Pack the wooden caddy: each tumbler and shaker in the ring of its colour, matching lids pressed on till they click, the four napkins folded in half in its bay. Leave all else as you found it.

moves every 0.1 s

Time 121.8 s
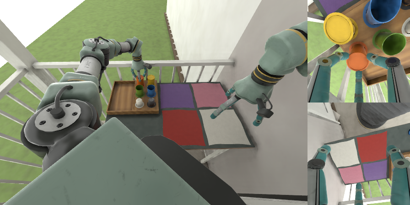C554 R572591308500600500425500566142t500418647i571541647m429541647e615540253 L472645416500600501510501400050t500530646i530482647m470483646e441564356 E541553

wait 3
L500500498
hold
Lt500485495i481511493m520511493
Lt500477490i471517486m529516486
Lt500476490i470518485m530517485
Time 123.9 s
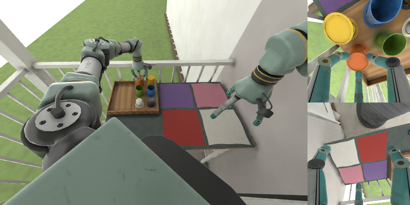C554 R572591308500600500425500566142t500418647i571541647m429541647e615540253 L472646416500600501510501400049t500530646i530482646m471483646e442564356 E541553

hold
L500509499
hold
hold
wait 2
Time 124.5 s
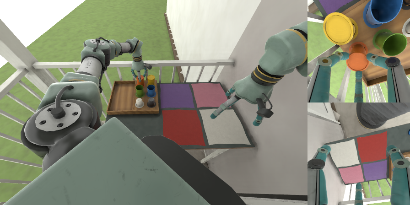C554 R572591308500600500425500566142t500418647i571541647m429541647e615540253 L472646417501600501510501400049t500530646i530482646m471483646e442565357 E541553

L499507498
L499505498
L499503499
L499501499
L499499498
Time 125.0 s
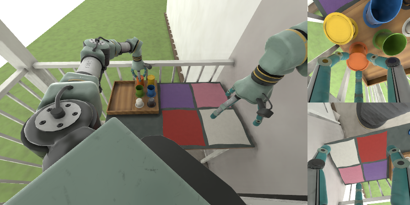C554 R572591308500600500425500566142t500418647i571541647m429541647e615540253 L472646416500600501510501400049t500530646i530482646m471483646e442564356 E541553

L500497498
L500495498
L500494499
L500495499500500500500
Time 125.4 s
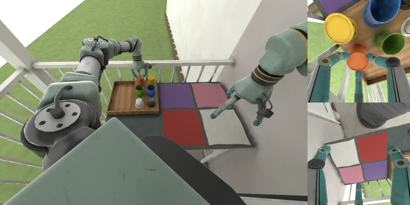C554 R572591308500600500425500566142t500418647i571541647m429541647e615540252 L472645416500600500509500400049t500530646i530482646m471483646e441563356 E541553

L500497499
hold
hold
hold
L500500498
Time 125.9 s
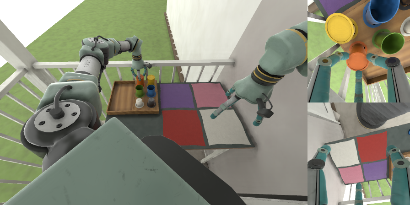C554 R572591308500600500425500566142t500418647i571541647m429541647e615540252 L472644416500600500509500400049t500530646i530482646m471483646e441563356 E541553

L500501498
L500502498
L500503498
L500503499
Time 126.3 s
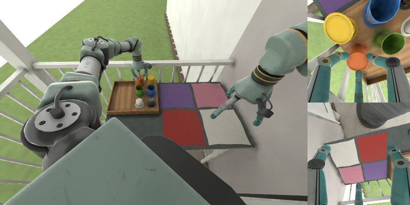C554 R572591308500600500425500566142t500418647i571541647m429541647e615540252 L472645416500600500509500400049t500530646i530482646m471483646e441564356 E541553

L500502499
L500501499
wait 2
Lt500488496i484509494m516509494
Lt500501500i499500500m501500500
Lt500502500i501499500m499499500
Lt500503500i502499500m498499500
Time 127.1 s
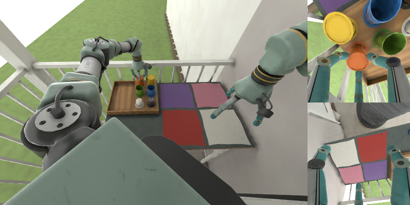C554 R572591308500600500425500566142t500418647i571541647m429541647e615540253 L472645416500600500509500400053t500532646i531481647m470482646e442564356 E541553

Lt500503500i503499500m497499500
Lt500509500i507497500m494496500
Lt500510500i507496500m492495500
Li504498500m495497500
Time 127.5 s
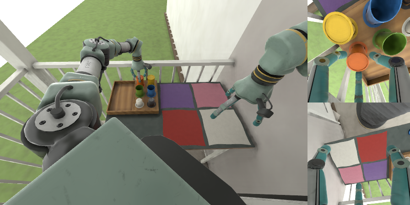C554 R572591308500600500425500566142t500418647i571541647m429541647e615540252 L472646416500600500509500400066t500540646i537479647m464479646e442564356 E541553

hold
hold
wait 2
L500496498t500502500i501499500m499499500
L500491497
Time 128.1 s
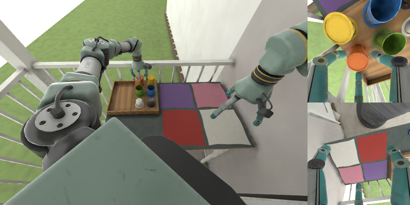C554 R572591308500600500425500566142t500418647i571541647m429541647e615540252 L472645416500600500509500400072t500544646i538478647m462478646e441564356 E541553

L501482495
L502477491
L506480478500502500500
L510488464500504500500
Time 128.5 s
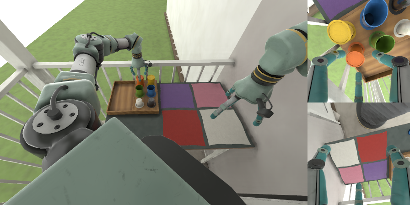C554 R572591308500600500425500566142t500418647i571541647m429541647e615540252 L473639411500600501508500400074t500545646i539477647m461477646e437560355 E541553

L514495453500505501500
L515499447499504500500
L516501446499504500500
L516501445499505500500
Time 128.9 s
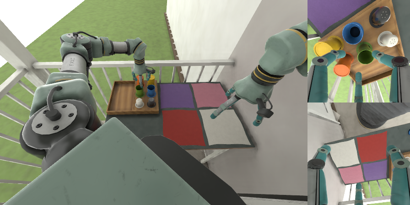C554 R572591308500600500425500566142t500418647i571541647m429541647e615540253 L479638394500600500503500400074t500545646i539477647m461477646e427558352 E541553

L516501445500505500500
L516501445500505500500
L516502446499505500500
L516502446499505500500
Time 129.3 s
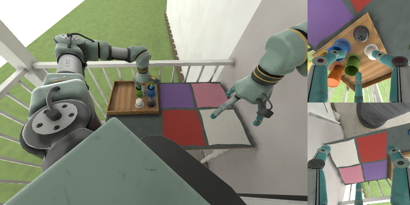C554 R572591308500600500425500566142t500418647i571541647m429541647e615540253 L484639376500600500497500400074t500545646i539477647m461477646e423558350 E541553

L516502446499505500500
L516503445499505500500
L515505446499505500500
L515508446500505500500
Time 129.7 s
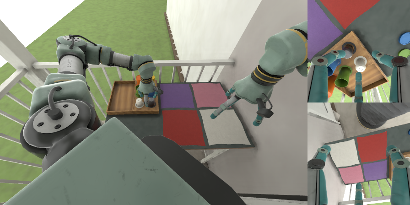C554 R572591308500600500425500566142t500418647i571541647m429541647e615540253 L490640357500600500491500400074t500545646i539477647m461477646e424559351 E541553

L515512447500505500500
L515516448500505500500
L514521450499505500500
L513524451499505500500
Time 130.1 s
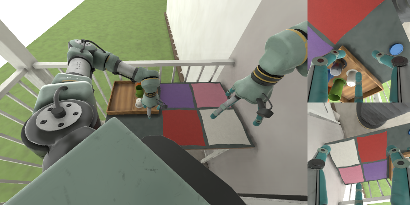C554 R572591308500600500425500566142t500418647i571541647m429541647e615540253 L495646340499600500485500401074t500545646i539477647m461477646e430563353 E541553

L513527452500505500500
L512528453500505499500
L512528454500505499500e533525503
L511526456500505499500
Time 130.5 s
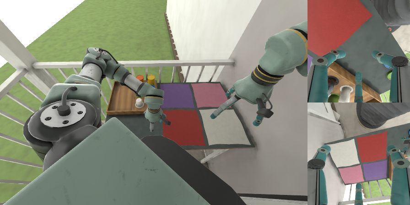C554 R572591308500600500425500566142t500418647i571541647m429541647e615540253 L499655326500600500480500402074t500545646i539477647m461477646e440572354 E541553

L510523461500505500500
L508519468500504500500
L506514477
L504509485
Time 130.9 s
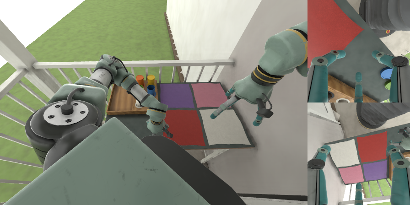C554 R572591308500600500425500566142t500418647i571541647m429541647e615540253 L502662315500600500475500403074t500545646i539477647m461477646e449580354 E541553

L502504492500501500500
hold
hold
hold
B500500503
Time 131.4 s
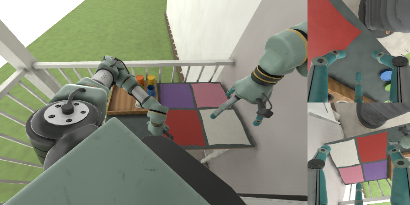C554 R572591308500600500425500566142t500418647i571541647m429541647e615540253 L503663313500600500474500403074t500545646i539477647m461477646e451581354 E541553

B502499513
B504497526
B505496540
L500501499 B507496552
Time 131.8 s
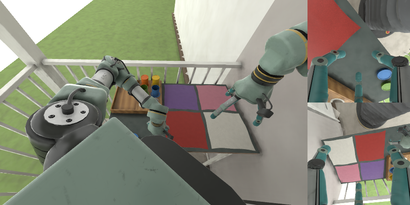C554 R571591309500600500423500564142t500418647i571541647m429541647e615540255 L502663313500600500476500403074t500545646i539477647m461477646e449581353 E541553

B509495561
B510494568
B510494573
B510494575
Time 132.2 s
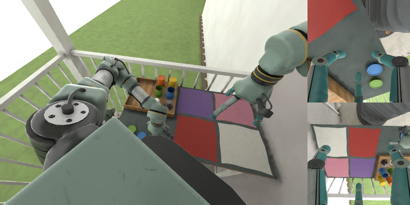C553 R573590309500600500426500567142t500418647i571541647m429541647e615539256 L504662315500600500472500404074t500545646i539477647m461477646e450580356 E541553

B510494573
B509494569
B508495563
B507495554
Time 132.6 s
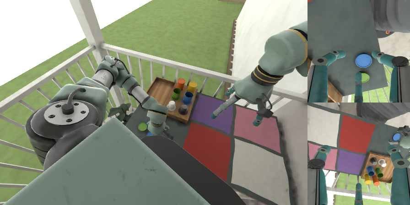C552 R574589313500600500423500564142t500418647i571541647m429541647e617537259 L504660316500600500476500403074t500545646i539477647m461477646e451579356 E541553

B506496542
B504497529
B502499515
hold
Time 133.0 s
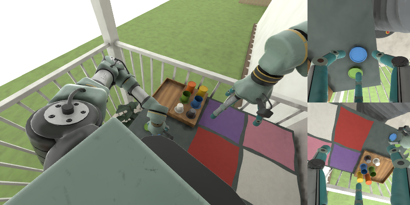C553 R575591311500600500424500565142t500418647i571541647m429541647e618540255 L505663315500600500474500403074t500545646i539477647m461477646e454581356 E541553

hold
hold
hold
hold
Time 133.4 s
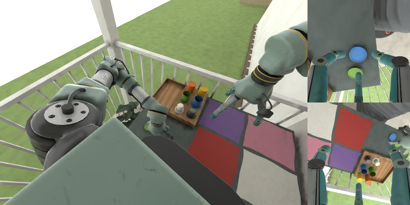C553 R575591311500600500424500566142t500418647i571541647m429541647e618540255 L506663315500600500474500403074t500545646i539477647m461477646e454581356 E541553

E490499
E465498
E434497
E409497
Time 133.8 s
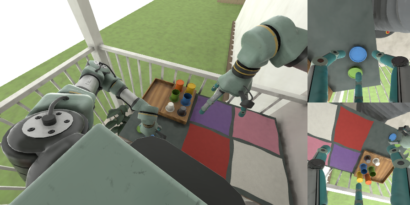C552 R562589318500600500418500557142t500418647i571541647m429541647e610538268 L492660315500600500485500401074t500545646i539477647m461477646e436579350 E532552

E402497
E416497
E447498
hold
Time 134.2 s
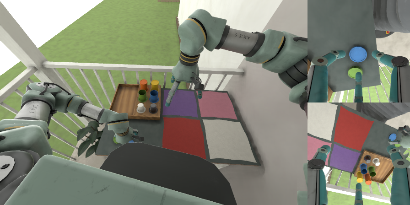C551 R528589338500600500403500524142t500418647i571541647m429541647e591538308 L464661310500600500521500402074t500545646i539477647m461477646e399579323 E513552

hold
hold
hold
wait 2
R502501498500498500500t500505500i496498500m504498500
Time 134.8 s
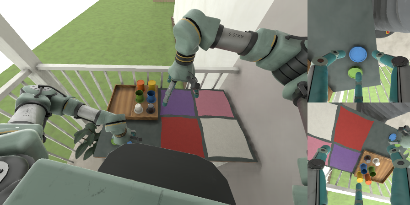C551 R524589339500600500402500520142t500418647i571541647m429541647e588538311 L461661309500600500524500403074t500545646i539477647m461477646e396579319 E512552

R503503498500496500500t500512500i490494500m510494500 L500500499500499500500
R506507497500493500500i490494500m510494500
R509511496500489500500t500510499i491495499m509495499 L500501499500498500500
R513515494500485500500t500506500i491495500m509495500 L500501499500497500500
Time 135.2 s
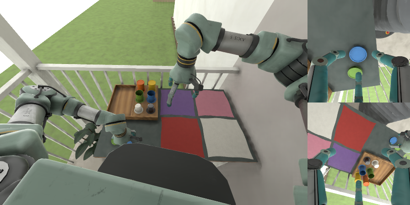C551 R527592338500600500401500511120t500432647i559534647m441534647e590539311 L461661309500600500526500403074t500545646i539477647m461477646e396579319 E512552

R516518493500481500500t500505500i490494500m510495500 L501502499500496500500
R518521492500479500500t500505500i490494500m510494500 L501502499500495500500
R519522492500478500500t500506500i490494500m510494500 L501502499500495500500
R519522492500477500500t500508500i490494500m510494500 L500502499500494500500
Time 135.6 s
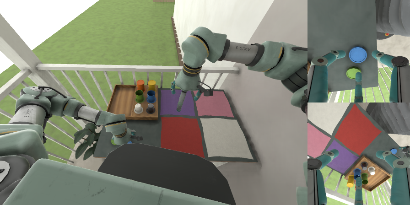C551 R532598336500600500401500489100t500438647i548528647m452528647e596542308 L461661309500600499531500405074t500545646i539477647m461477646e396580319 E512552

R519522493500477500500t500508500i490494500m510494500 L500503500501493500500
R518522492500477500500t500509500i490494500m510494500 L500503500501492500500
R518522493500477500500t500508500i490494500m510494500 L500503499500491500500
R518522492500477500500t500509500i489494500m511494500 L501503499500491500500
